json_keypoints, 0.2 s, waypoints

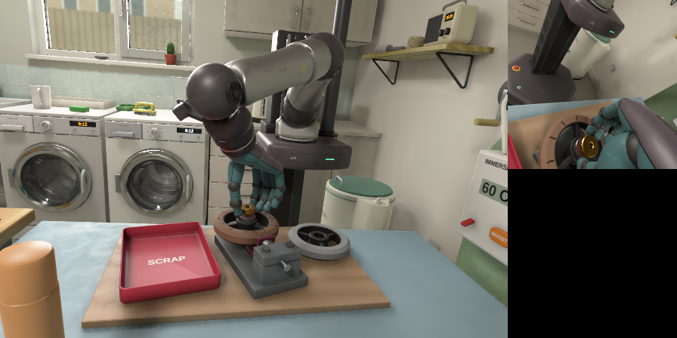R 537 -228 98, 0 -1 -100, -67 74 -1, 33, tips 15 23 124, 21 71 125, 4 71 125, -13 71 121, -28 73 110. Camera 1079 -318 330, -95 17 -28, 16 99 7
{"arm": {"points": [536.5, -226.6, 218.4, 554.4, -247.4, 98.7, 518.9, -208.1, 98.2], "thumb": [15.1, 22.9, 124.2], "index": [21.3, 70.9, 125.4], "middle": [4.2, 70.8, 125.0], "ring": [-12.6, 71.1, 121.1], "little": [-27.5, 73.2, 109.6]}}

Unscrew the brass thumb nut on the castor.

{"arm": {"points": [536.8, -227.5, 219.0, 539.5, -253.5, 98.9, 534.4, -201.0, 99.1], "thumb": [14.9, 23.0, 124.2], "index": [21.3, 71.0, 125.4], "middle": [4.2, 70.2, 124.9], "ring": [-12.6, 70.6, 121.1], "little": [-27.5, 73.4, 109.6]}}
